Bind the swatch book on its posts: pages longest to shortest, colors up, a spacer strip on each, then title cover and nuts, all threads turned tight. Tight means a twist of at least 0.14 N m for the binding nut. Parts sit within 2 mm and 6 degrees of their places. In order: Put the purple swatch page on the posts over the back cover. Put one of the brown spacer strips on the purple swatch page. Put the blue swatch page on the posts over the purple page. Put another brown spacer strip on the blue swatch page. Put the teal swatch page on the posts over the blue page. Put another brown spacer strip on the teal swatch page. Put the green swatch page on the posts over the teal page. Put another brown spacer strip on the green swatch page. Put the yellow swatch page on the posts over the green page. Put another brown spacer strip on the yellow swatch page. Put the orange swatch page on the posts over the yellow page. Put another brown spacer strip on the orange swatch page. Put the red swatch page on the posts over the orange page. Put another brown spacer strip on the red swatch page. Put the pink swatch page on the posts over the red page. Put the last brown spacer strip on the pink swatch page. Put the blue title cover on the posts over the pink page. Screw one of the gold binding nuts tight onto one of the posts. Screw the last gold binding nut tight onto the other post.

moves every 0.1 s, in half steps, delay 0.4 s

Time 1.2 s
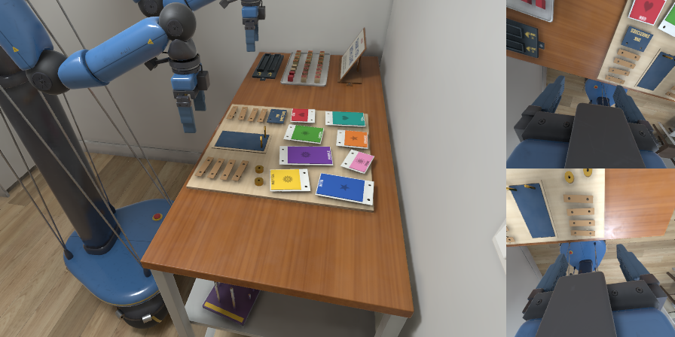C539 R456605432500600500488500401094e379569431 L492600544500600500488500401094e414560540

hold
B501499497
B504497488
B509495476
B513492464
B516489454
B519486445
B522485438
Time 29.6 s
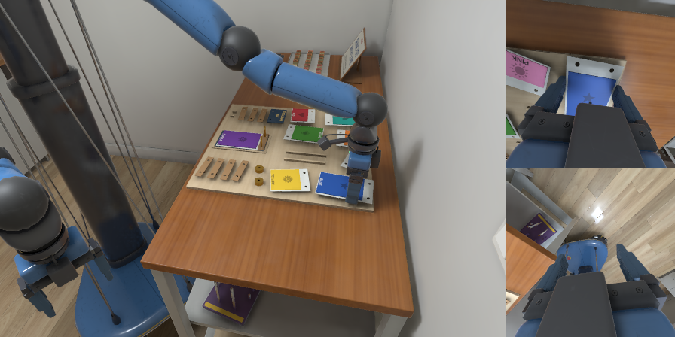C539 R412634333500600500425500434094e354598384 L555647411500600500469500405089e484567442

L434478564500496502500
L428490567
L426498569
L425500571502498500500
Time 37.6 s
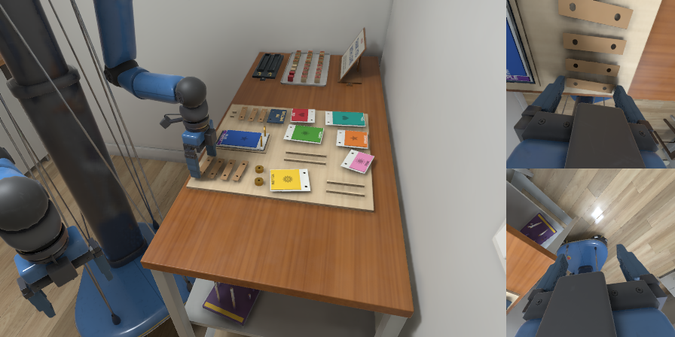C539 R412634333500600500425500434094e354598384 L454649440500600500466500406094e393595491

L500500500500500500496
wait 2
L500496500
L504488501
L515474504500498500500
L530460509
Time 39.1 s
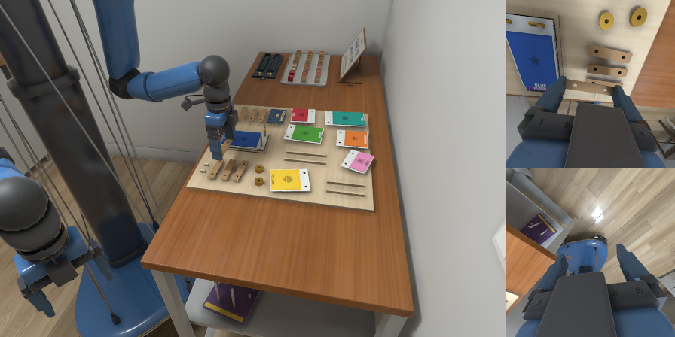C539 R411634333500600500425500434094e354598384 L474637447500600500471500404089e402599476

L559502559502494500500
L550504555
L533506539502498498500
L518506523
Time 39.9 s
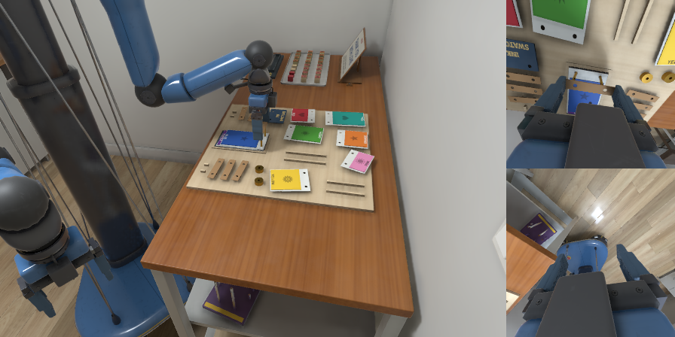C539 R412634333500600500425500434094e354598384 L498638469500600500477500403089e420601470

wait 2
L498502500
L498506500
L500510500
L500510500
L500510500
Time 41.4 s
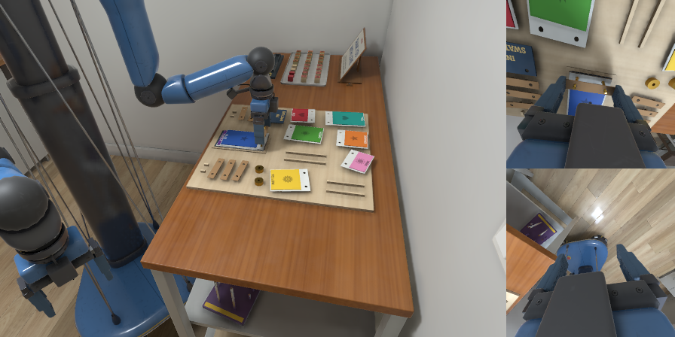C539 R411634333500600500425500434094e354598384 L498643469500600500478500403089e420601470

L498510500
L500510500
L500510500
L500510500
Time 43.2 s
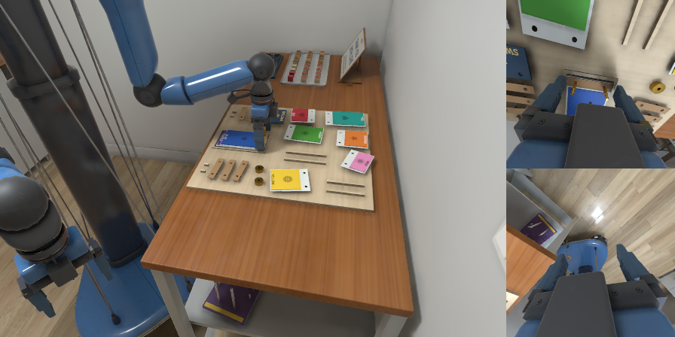C539 R412634333500600500425500434094e354598384 L498644469500600500478500403094e420601470

L577496534
L592500539500498500500
L596500543
L597500545502498500500
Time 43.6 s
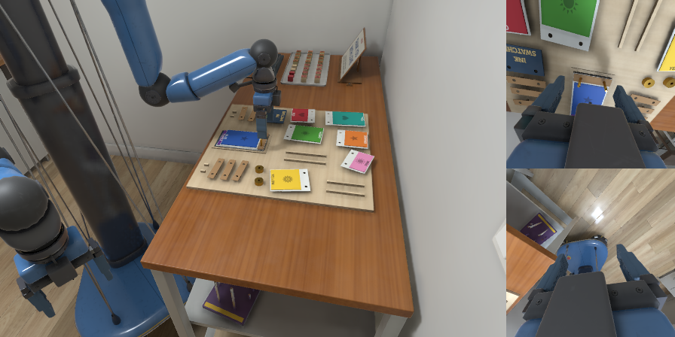C539 R411634333500600500425500434094e354598384 L503637471500600500478500402094e428601470

L597504545502496498500
L596508543
L596512543500498498500
L596514543500496500500
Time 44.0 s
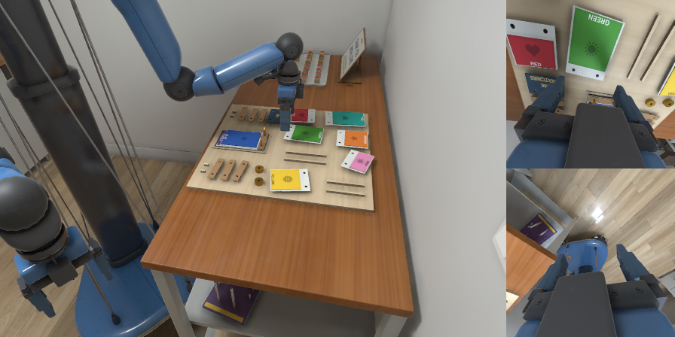C539 R412634333500600500425500434094e354598384 L523637481499600500479499402094e448596473

L592516541
L586516538502498498500
L563516528
L541514517
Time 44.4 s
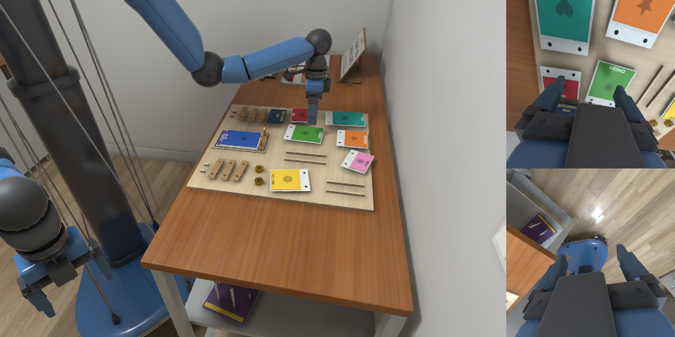C539 R411634333500600500425500434094e354598384 L544639490499600500482499402094e468586478

L520512509
L507508503
hold
L500502500
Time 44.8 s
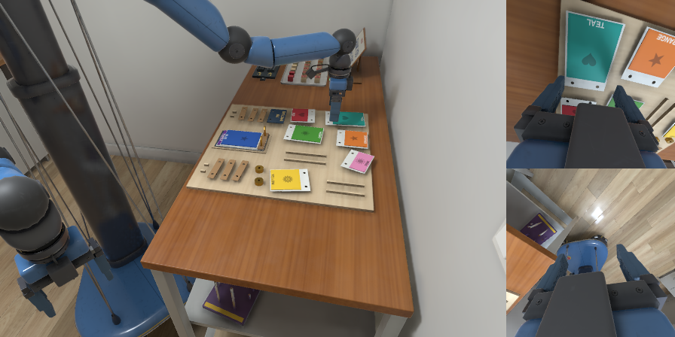C539 R412634333500600500425500434094e354598384 L560643498499600500483500401094e483573483

hold
hold
hold
L498506500500498500500
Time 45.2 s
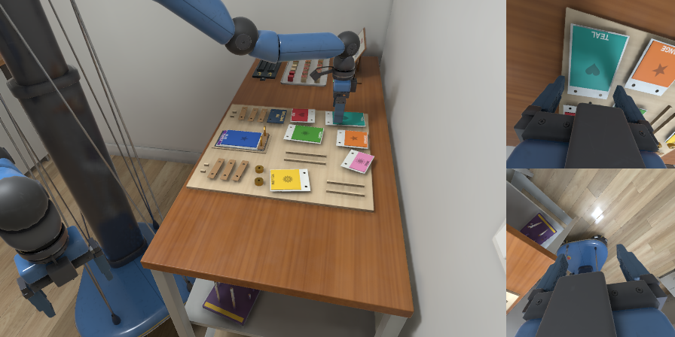C539 R411634333500600500425500434094e354598384 L562644499500600500483500401094e485571483

L498514500
L500518500
L500518502500500500496
L500514500
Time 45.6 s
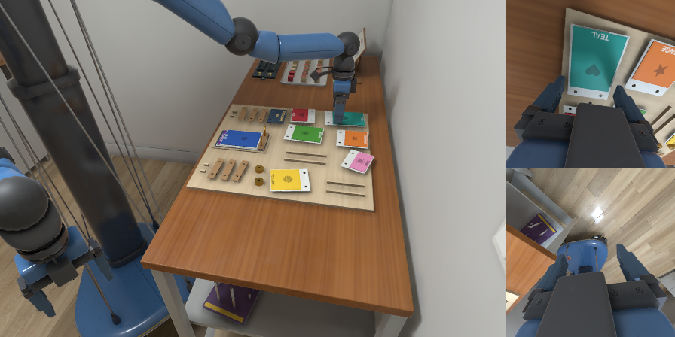C539 R412634333500600500425500434094e354598384 L562645499500600500484500401094e485571483

L500508500
L500502500
hold
L500498500500500500496
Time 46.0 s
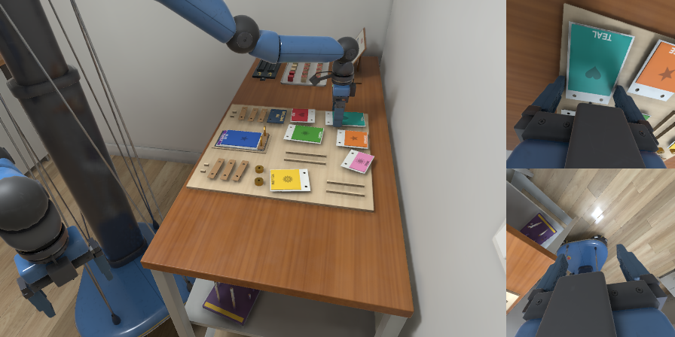C539 R412634333500600500425500434094e354598384 L562649499500600500484500401094e486570483

hold
L500500500500500500496
hold
L498500500500500500505
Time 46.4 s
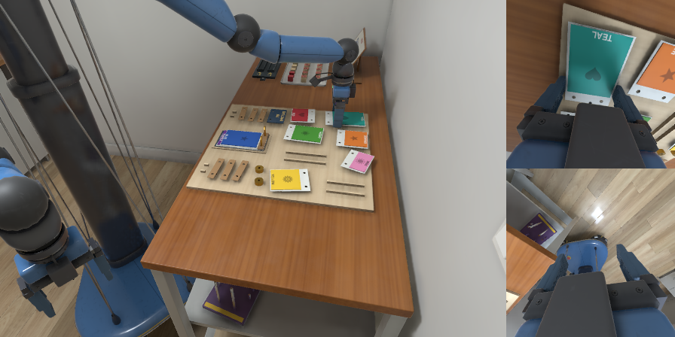C539 R412634333500600500425500434094e354598384 L562650499500600500484500401090e486569484

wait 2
L500496500
L498488498500496500500
L487472496500484500500
L474460490500468500500
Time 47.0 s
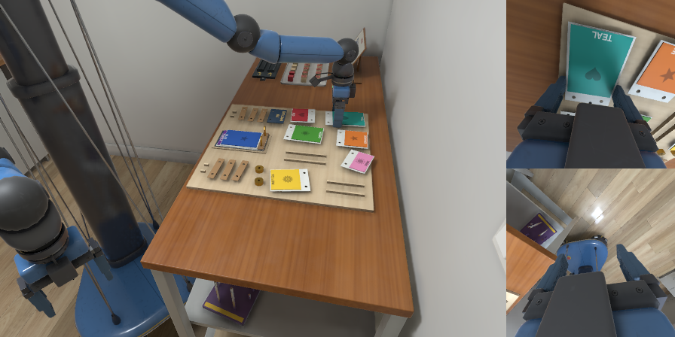C539 R412634333500600500425500434094e354598384 L562650499500600500484500401089e486570483

L455454483500446500500
L439456476500428500500
L428468471498414500500
L424482470498404500500
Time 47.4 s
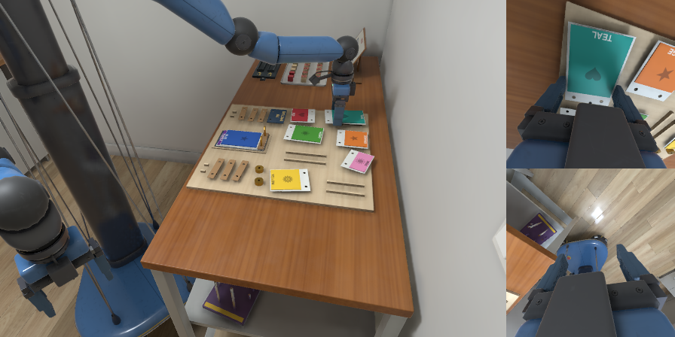C539 R412634333500600500425500434094e354598384 L560645498500600500492500400089e481575482

L422494471500402502500
L420500471500402502500
L422500469498402500500
L422500469498402500500
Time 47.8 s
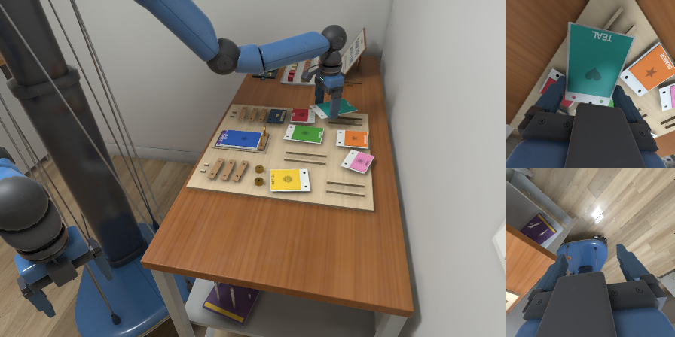C539 R411634333500600500425500434094e354598384 L546637493501600500548500412089e466588478

L420500471500402502500
L422500471500402502500
L422500471500402500500
L422500471500402500500
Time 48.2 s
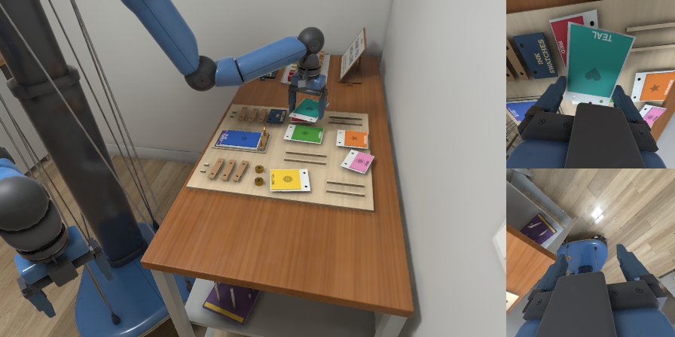C539 R412634333500600500425500434094e354598384 L529637486501600500595499468089e450596474

L422500471500402500500
L424500470498404500500
L429502473498410500500
L437504476500422502500
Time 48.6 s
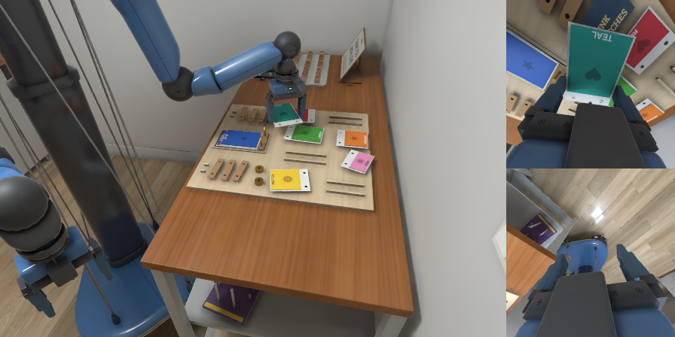C539 R412634333500600500425500434094e354598384 L512637479500600500591500541089e433600471

L457506483500444502500
L476506490500466500500
L489506496500484500500
hold
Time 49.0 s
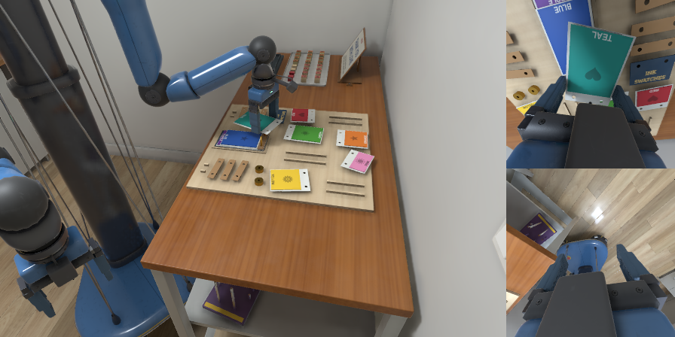C539 R411634333500600500425500434094e354598384 L496637473500600500544500590089e418601470

hold
L500500500
hold
hold
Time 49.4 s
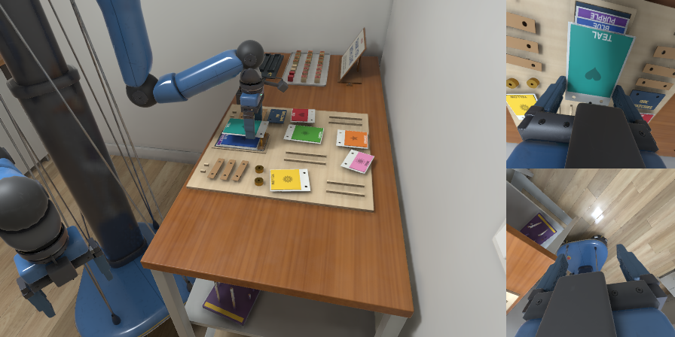C539 R411634333500600500425500434094e354598384 L491638471500600500522500597089e414601470

hold
L498504502
L498506502
L500508500
L500510500
L500510500
L500510500
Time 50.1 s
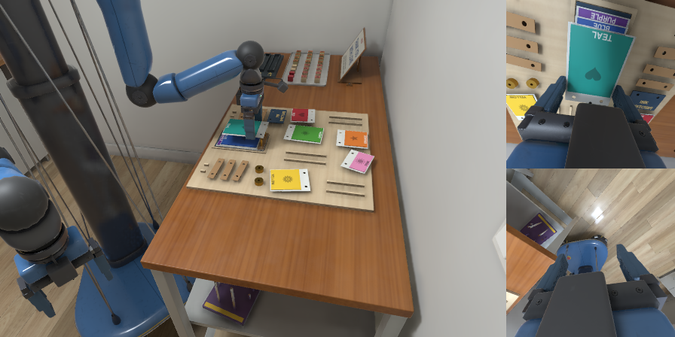C539 R412634333500600500425500434094e354598384 L491639471500600500523500597089e414601470

L500510500
L500510500
L498510500
L498510500
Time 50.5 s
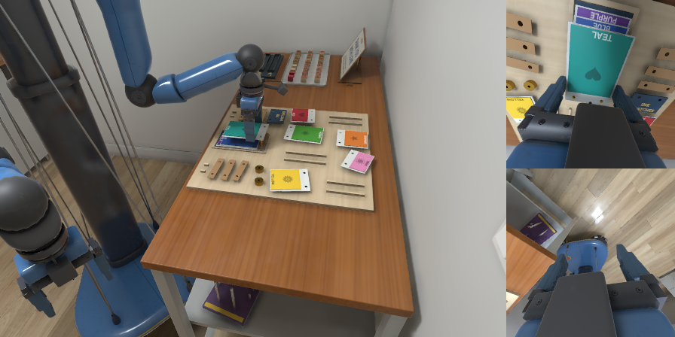C539 R411634333500600500425500434094e354598384 L491641471500600500523500597089e413601470

L500508500
L500508500
L500510500
L500510500
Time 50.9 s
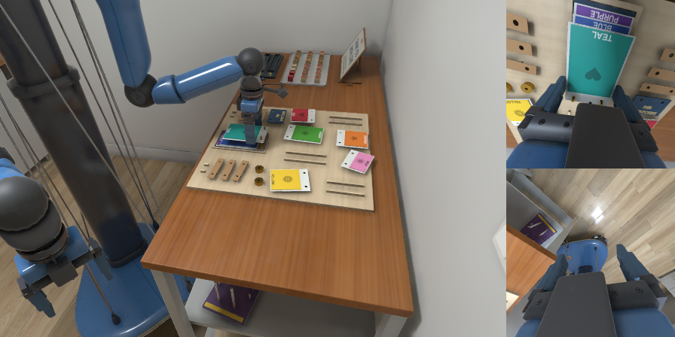C539 R412634333500600500425500434094e354598384 L491644471500600500523500597089e412601470

L500510500
L500510500
L500510500
L500508502500502500510
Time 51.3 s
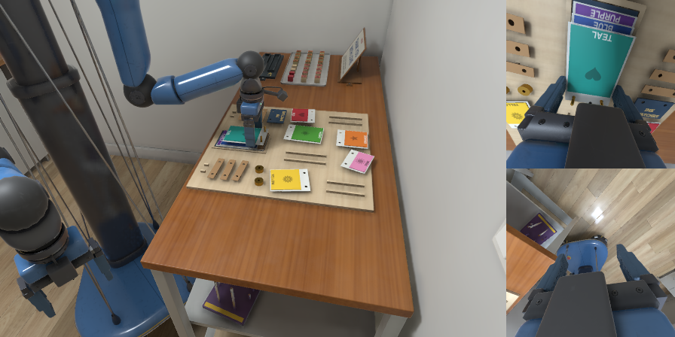C539 R411634333500600500425500434094e354598384 L491646471500600500523500597089e412601470

hold
L500500500
hold
hold
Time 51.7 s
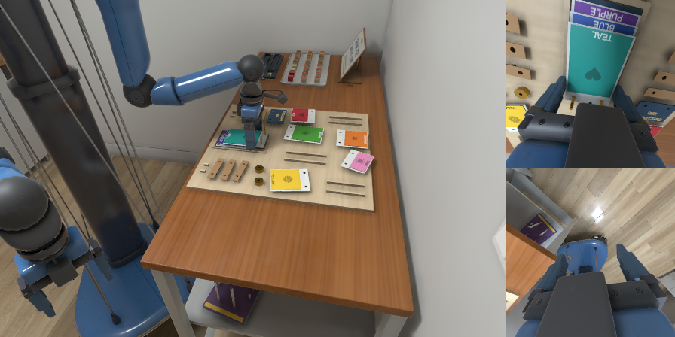C539 R412634333500600500425500434094e354598384 L491648471500600500523500597089e412601470

hold
hold
hold
L500494500
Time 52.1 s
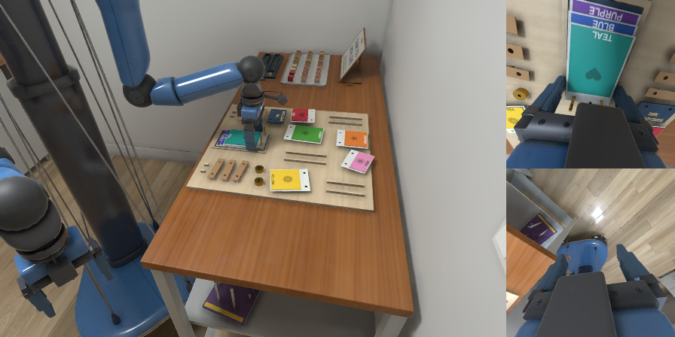C539 R411634333500600500425500434094e354598384 L491649471500600500524500597094e412601470

L500488500
L500474500
L500462502
L499456506
L496458513500498500500
L491472534
L487486555500498500500
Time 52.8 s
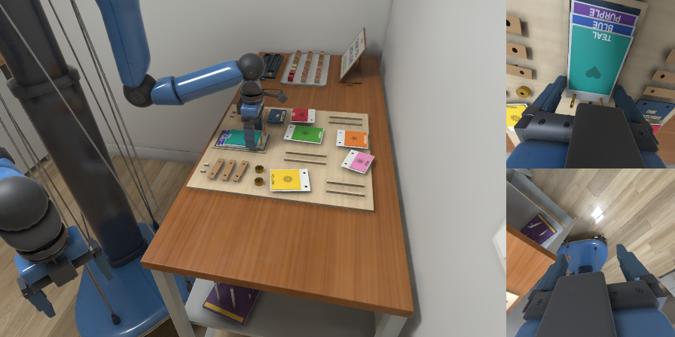C539 R412634333500600500425500434094e354598384 L491644471500600500524500597094e413601470

L482496576500496500500
L479502591500494500500
L478508597500494500500
L478512597500496502500
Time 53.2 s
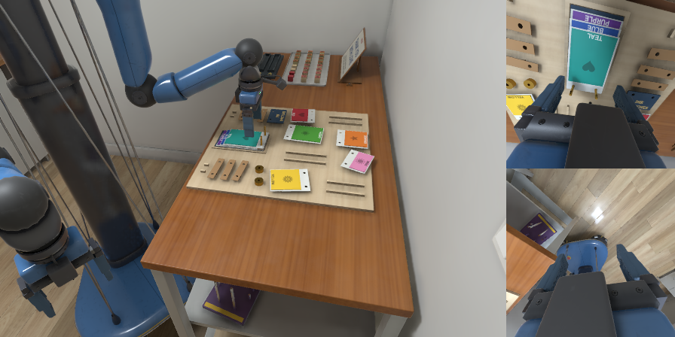C539 R412634333500600500425500434094e354598384 L490637476500600500523500597094e413601469

L479516593502496502500
L482520586502496500500
L487522565502496500500
L491520544
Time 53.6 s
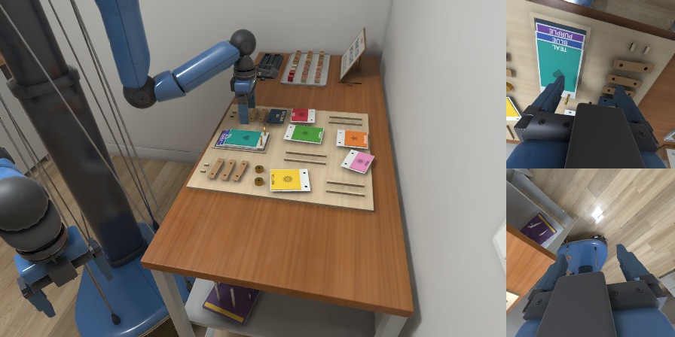C539 R411634333500600500425500434094e354598384 L485638496500600499519501598094e414601468

L496516523
L497512507
L498508500
L500504500
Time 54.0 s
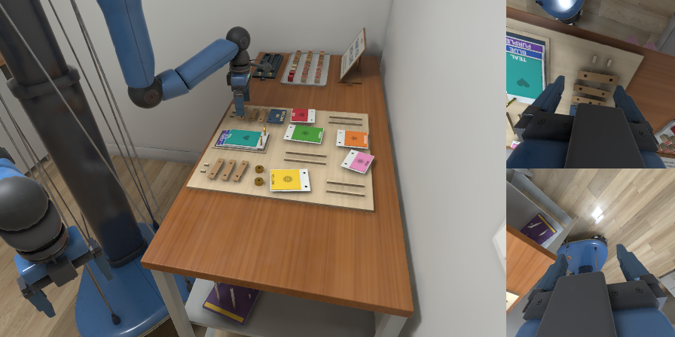C539 R412634333500600500425500434094e354598384 L481642512500600500516500599094e417601468

hold
hold
L500506500
L500514500
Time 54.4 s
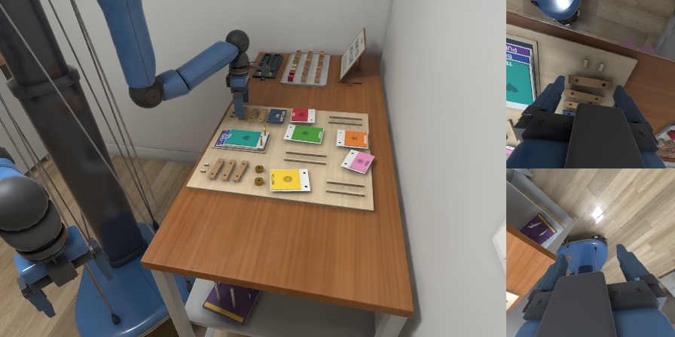C539 R411634333500600500425500434094e354598384 L480645514500600500516500599094e416601468

L500520500
L500520500500500500496
L500514500
L500506500
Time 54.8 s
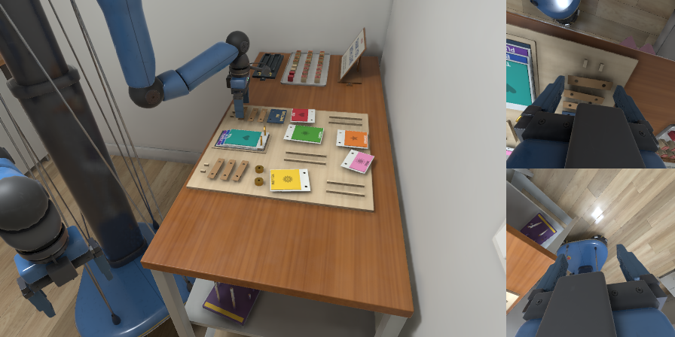C539 R411634333500600500425500434094e354598384 L480646514500600500516500599094e416601468

hold
L500500500
L500500500500500500496
hold
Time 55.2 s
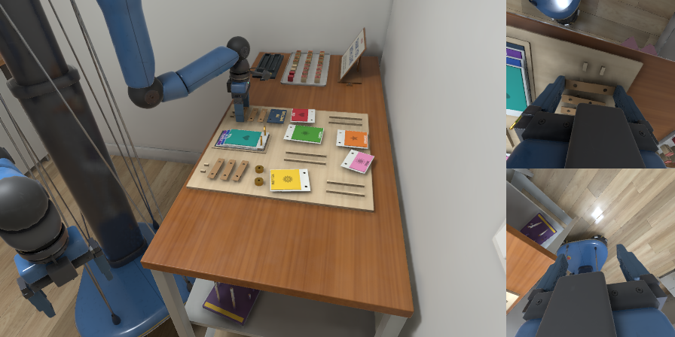C539 R412634333500600500425500434094e354598384 L481650514500600500516500599094e416601468

L500500500500500500496
hold
L500500500500500500505
hold
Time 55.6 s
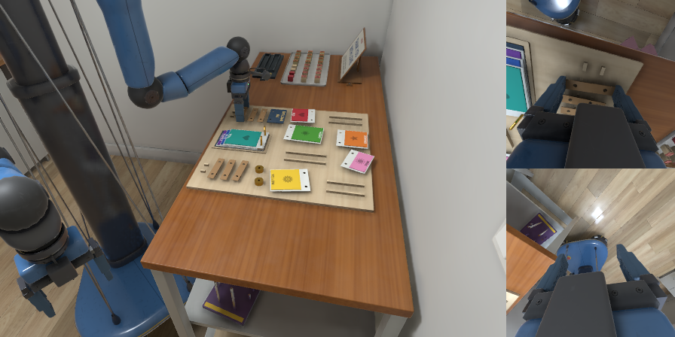C539 R411634333500600500425500434094e354598384 L481650514500600500516500599089e416601468

hold
L500496500
L502488498
L506472485
L511460470
L519454444498502500500
L528456424498504500500
L534470411500504500500
L535484405500504500500
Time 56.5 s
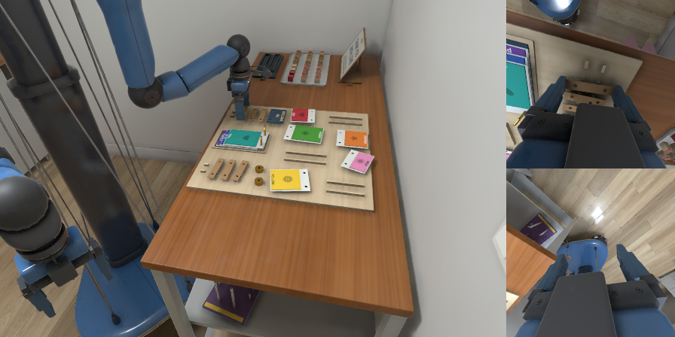C539 R412634333500600500425500434094e354598384 L481645511500600500516500599089e416601468

L535494405498504500500
L535498405498504498500
L532502413498504498500
L528506424498504500500
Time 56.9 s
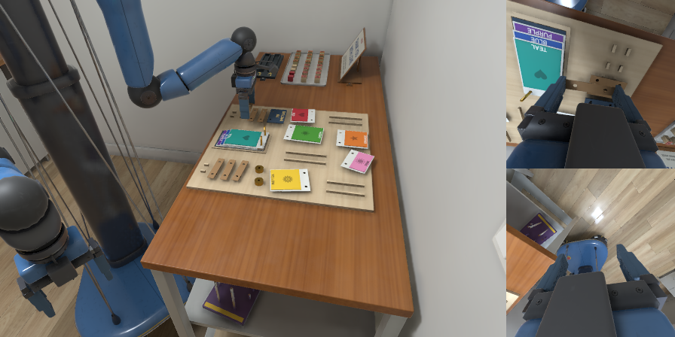C539 R411634333500600500425500434094e354598384 L488637495500600501518499598089e416601469

L519506446
L511506470
L506506487
hold
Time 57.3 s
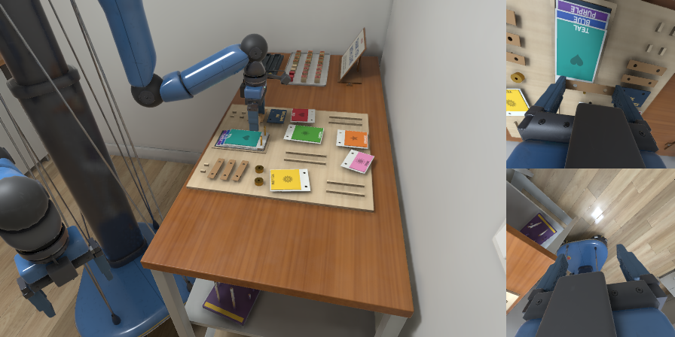C539 R412634333500600500425500434094e354598384 L495637475500600501522499598089e420601470

hold
hold
L500502500500502500500
L500504500
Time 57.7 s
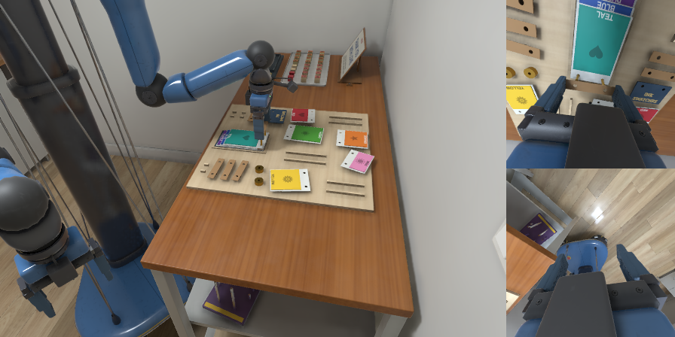C539 R412634333500600500425500434094e354598384 L498639469500600500522500598089e421601470

L500506500
L500508502
L500510502
L500510500
L500510500
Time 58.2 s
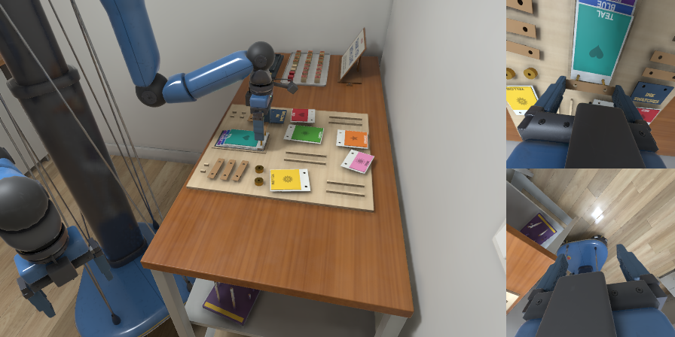C539 R412634333500600500425500434094e354598384 L498639469500600500523500597089e421601470

L500510500
L498510500
L498510500
L500510500
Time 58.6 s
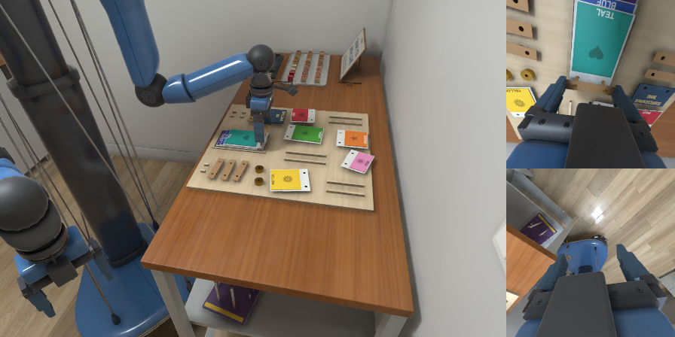C539 R411634333500600500425500434094e354598384 L498641469500600500523500597089e420601470

L500510500
L500510500
L500510500
L500510500
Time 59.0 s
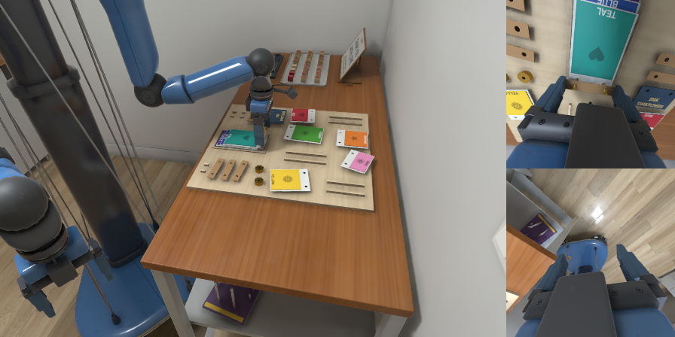C539 R411634333500600500425500434094e354598384 L498644469500600500523500597089e420601470

L500510500
L500508500500500500510
hold
hold
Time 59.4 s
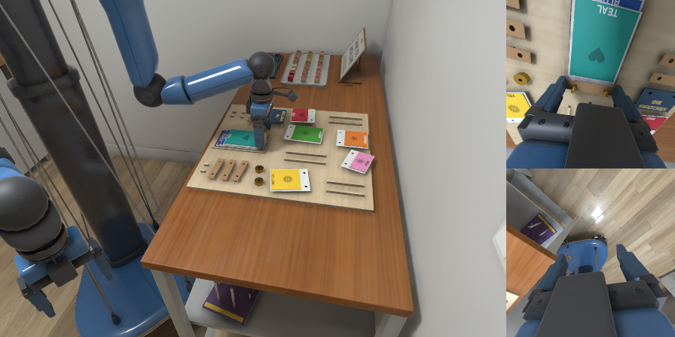C539 R412634333500600500425500434094e354598384 L498646469500600500523500597089e419601470

hold
hold
hold
hold
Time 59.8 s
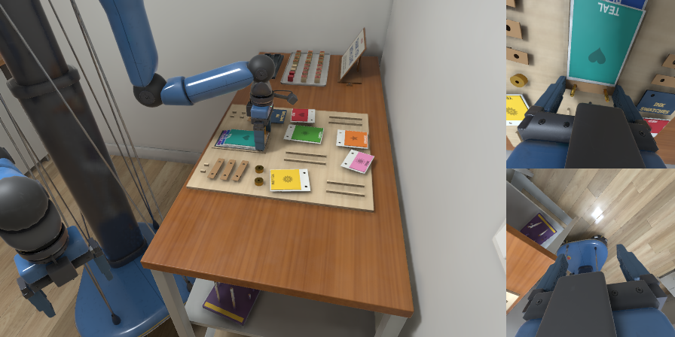C539 R411634333500600500425500434094e354598384 L498648469500600500523500597094e419601470

hold
L498496500
L498490500
L500476500
L502462500
L504458501
L511462504
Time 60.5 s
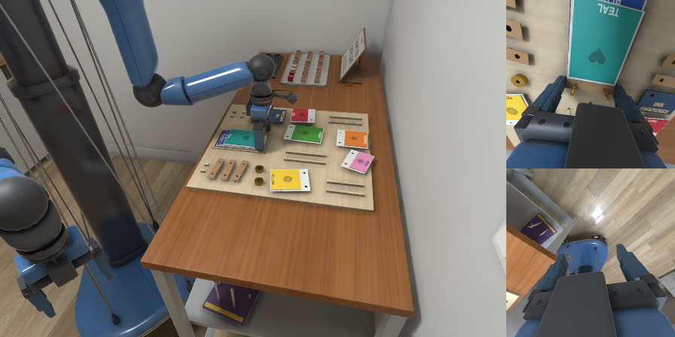C539 R412634333500600500425500434094e354598384 L498647469500600500523500597094e419601470

L530474509500502500500
L549488516500504500500
L569500523500504500500
L579504525500504500500
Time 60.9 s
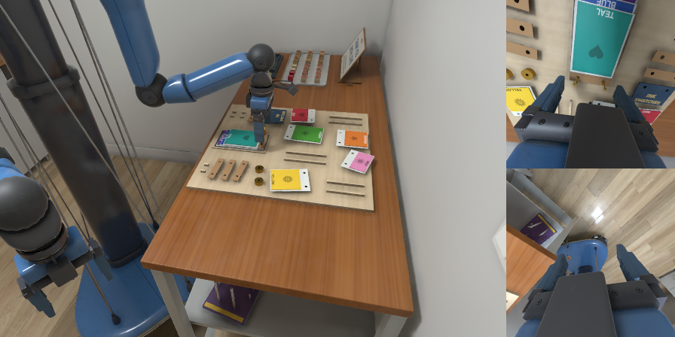C539 R411634333500600500425500434094e354598384 L499638469500600500523500597094e422601470

L581510525500504500500
L575516524500504500500
L556522519
L537524512502502498500
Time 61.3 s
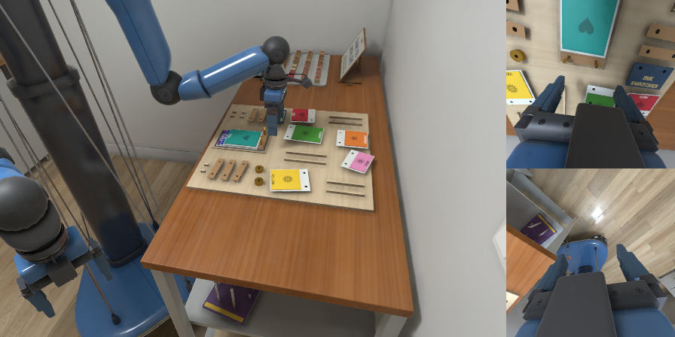C539 R411634333500600500425500434094e354598384 L513637474500600500526500597094e436599471

L517520507
L505516503
L498510500
L498506500
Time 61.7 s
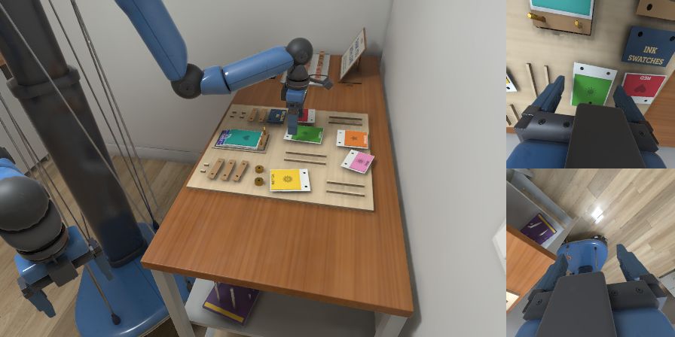C539 R412634333500600500425500434094e354598384 L526642478499600500528500596094e447596472

L500502500
hold
hold
L500506500
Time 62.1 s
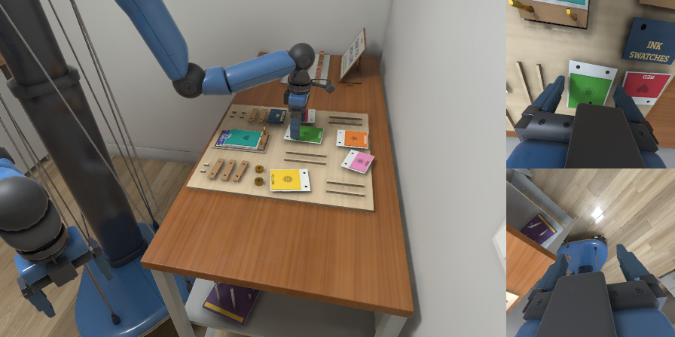C539 R411634333500600500425500434094e354598384 L526645479500600500528500596094e447596472

L500514500
L498518500
L500520500500500500496
L500514500
L500506500
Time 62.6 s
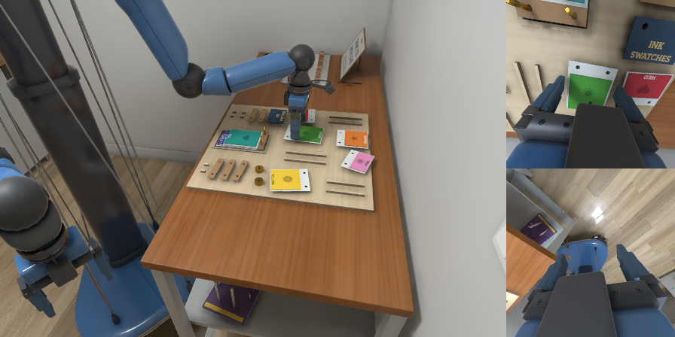C539 R411634333500600500425500434094e354598384 L526646479500600500528500596094e447596472

L500502500
L500500500500500500496
hold
L500500500500500500496
